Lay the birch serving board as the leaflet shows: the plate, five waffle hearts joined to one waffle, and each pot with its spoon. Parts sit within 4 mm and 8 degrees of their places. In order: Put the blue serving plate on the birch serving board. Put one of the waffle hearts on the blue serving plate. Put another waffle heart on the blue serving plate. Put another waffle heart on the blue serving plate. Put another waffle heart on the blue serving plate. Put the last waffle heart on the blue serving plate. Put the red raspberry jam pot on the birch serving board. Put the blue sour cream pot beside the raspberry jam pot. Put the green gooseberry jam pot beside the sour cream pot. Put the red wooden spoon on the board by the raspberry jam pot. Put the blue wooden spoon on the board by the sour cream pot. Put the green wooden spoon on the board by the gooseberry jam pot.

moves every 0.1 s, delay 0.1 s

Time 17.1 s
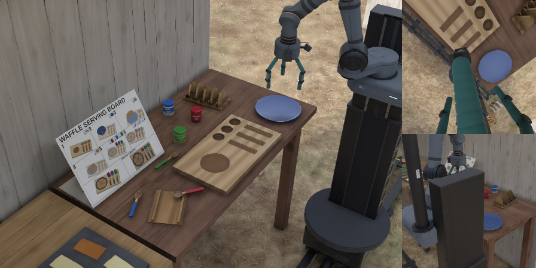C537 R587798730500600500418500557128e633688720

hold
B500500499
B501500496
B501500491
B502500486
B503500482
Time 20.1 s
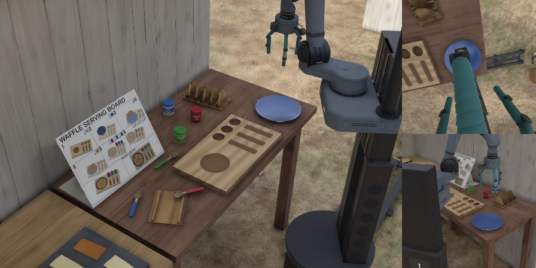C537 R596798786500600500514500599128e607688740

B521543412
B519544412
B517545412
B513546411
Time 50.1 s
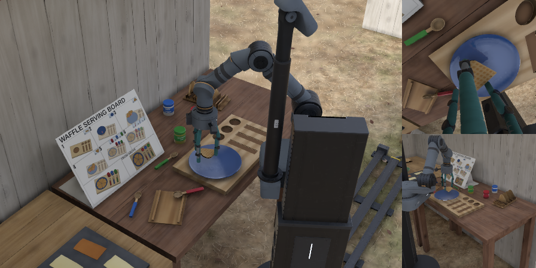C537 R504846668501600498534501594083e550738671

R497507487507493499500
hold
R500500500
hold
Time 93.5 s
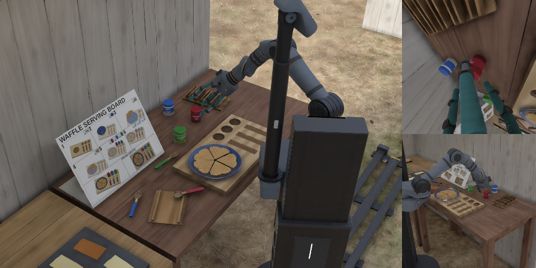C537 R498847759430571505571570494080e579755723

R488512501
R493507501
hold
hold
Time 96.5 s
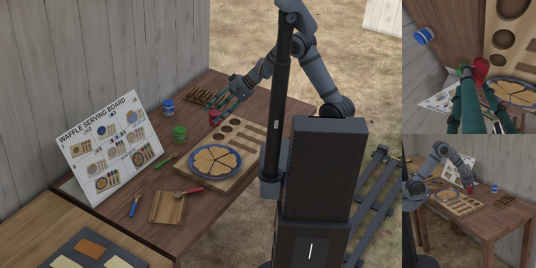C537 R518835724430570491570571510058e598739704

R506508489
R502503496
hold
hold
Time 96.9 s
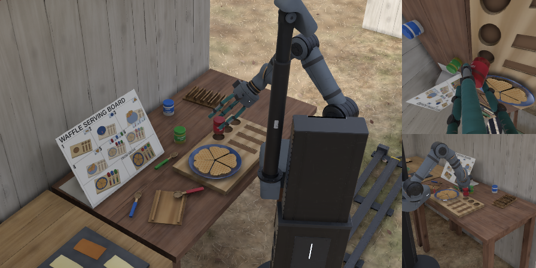C537 R520838720430570489569571512058e598739703

R499506500500499496500
R497512499501499492500
R495515499501499491500
R496513499501499492500
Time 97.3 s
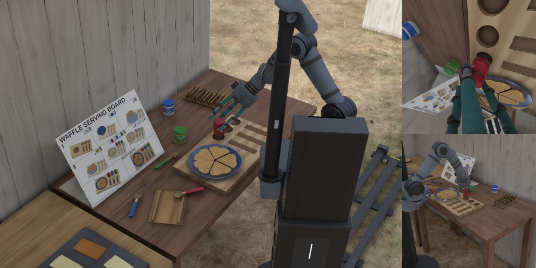C537 R519841720435575488574566513058e593739705

R499509499501500495500
R500506500501500498500
R499503499
R497501499
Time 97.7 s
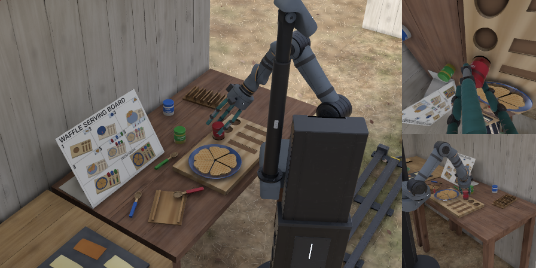C537 R518845720440579488578561514058e590740705

R499501499499500504500
R503501500499500507500
R506501501498500508500
R505502502499500507500
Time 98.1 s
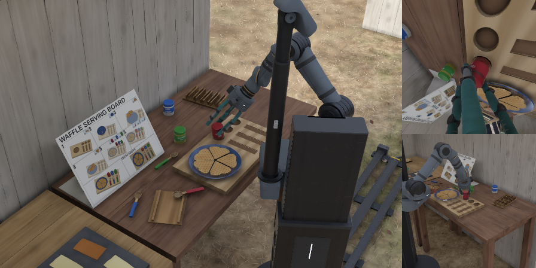C537 R519846720435575488574566513058e593743706

R502505501499500505500
R501505500
hold
R500501500500500500513
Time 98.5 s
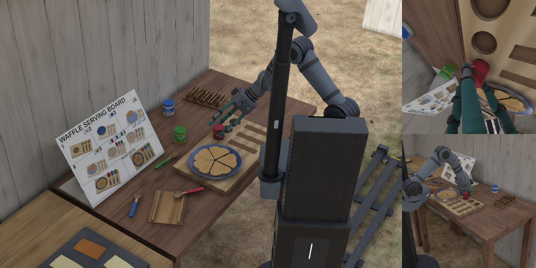C537 R520848720431571486570570513058e594746707

Re503501497
hold
R501500500
hold
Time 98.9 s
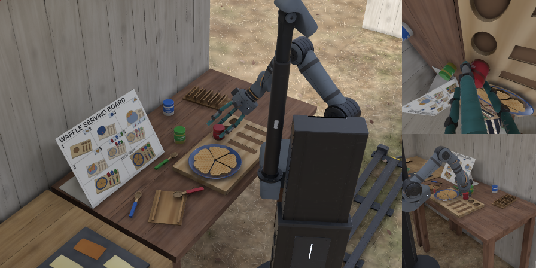C537 R520848720431571487570570513072e595747707

hold
R510490502
R518479504
R517471509501501501500
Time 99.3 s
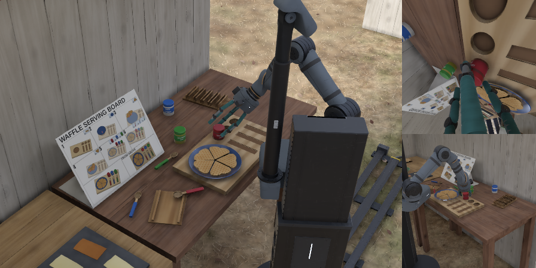C537 R523843721431571487570570513072e598743706

R506469514502501502508
R484469525503502503500
R465471536503503504500
R455479543502505503500
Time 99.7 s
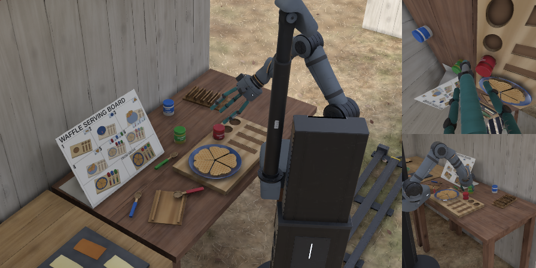C537 R519830731427568492567573513080e600738706

R452487545501506503500
R451493545500507503500
R451499546499508502500
R451505546499508502500
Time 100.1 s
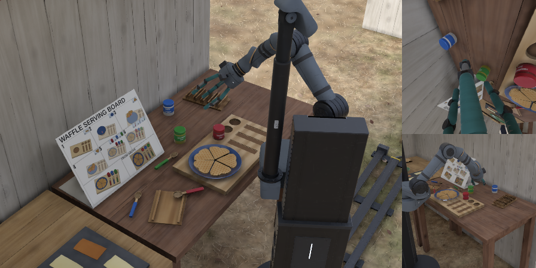C537 R498827751425566497566575507079e586744716

R452511545500508502500
R456517542500509502500
R462522536499509501500
R472523527499507501500
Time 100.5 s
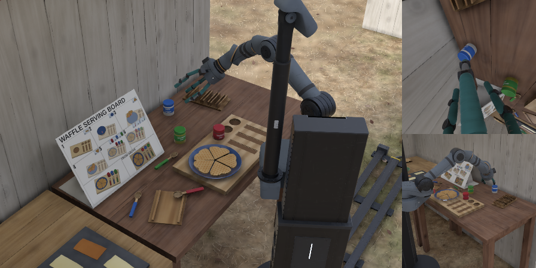C537 R480834768425566503566575498079e570757726

R482519518500505501500
R492511510
hold
R499500500
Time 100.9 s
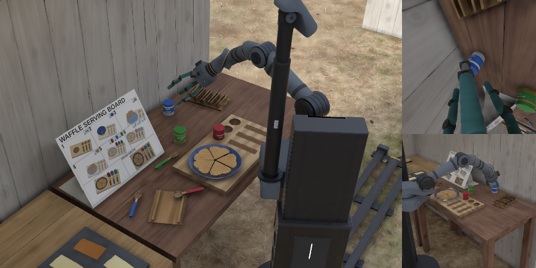C537 R475839773424565506565576495080e565763729

hold
hold
hold
R493509501
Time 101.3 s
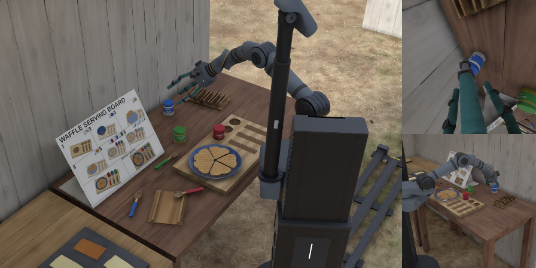C537 R475839773424565507565576495080e565763728

R485517501499500499500
R478522500
R478520501
R482516501501501500500
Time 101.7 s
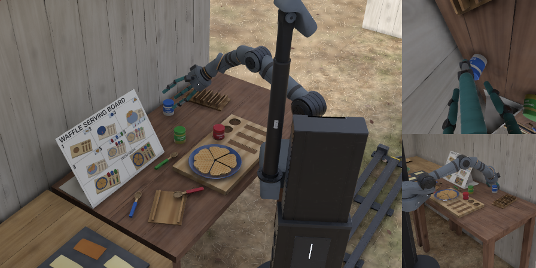C537 R467847773425566505566575494080e558771730

R486512502
R492507501
R497503501
hold
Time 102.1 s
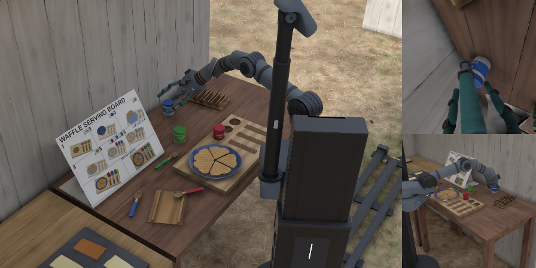C537 R463851773425566506566575494080e554775730

R500499500500500500476
hold
R500500500
hold
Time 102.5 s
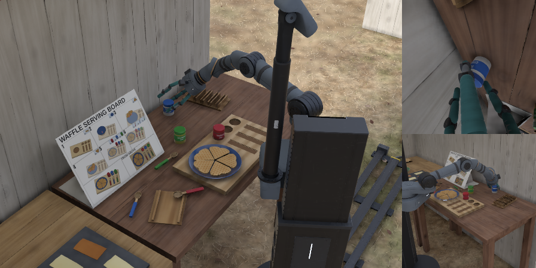C537 R463850773425566506566575494066e554775730

hold
hold
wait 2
R501488499500500500507
R504477497
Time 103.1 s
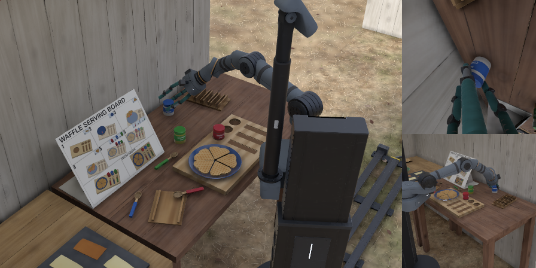C537 R463850773425566506566575494059e554774729

R518472490500498500500
R533475481500496500500
R545478476500495501500
R549483472499493501500
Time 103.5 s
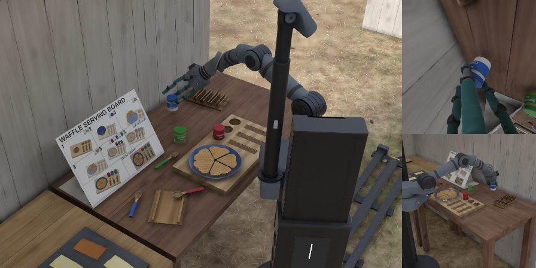C537 R473839768425566505566575496059e566760726

R550488470499493500500
R551491469499493499500
R552493468499493500500
R552494469499493500500
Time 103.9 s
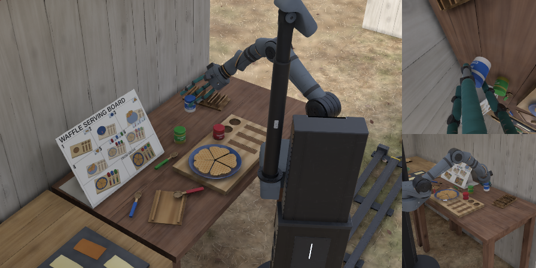C537 R494834755424565499565576502059e584750720

R552498469499493500500
R551501469499493500500
R549505470499493500500
R545508473499493499500
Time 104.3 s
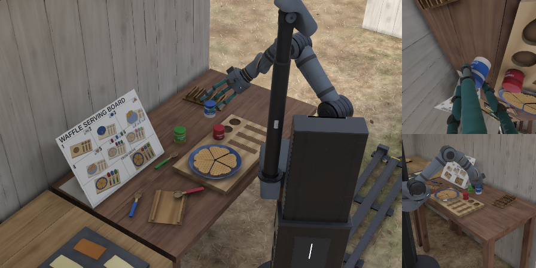C537 R516833742424565493564576508059e600744713

R535510479499495499500
R524510485499496500500
R513506492
hold
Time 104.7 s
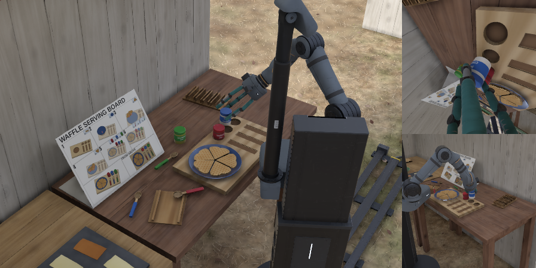C537 R530837734425565488564576511059e606744712

hold
R499500500
hold
R500501500
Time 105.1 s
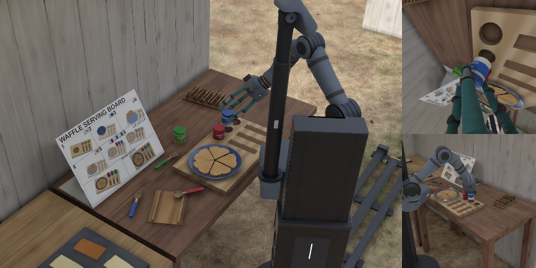C537 R530838734425565487564576511059e606744712

R499506500501500496500
R497511499502500492500
R496514498502500490500
R496513499502500491500
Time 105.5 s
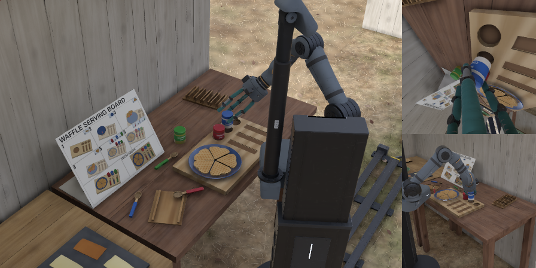C537 R529841734430571488569571513059e602743712

R498509500502500494500
R500506500
R499503499
R497501499500500501500
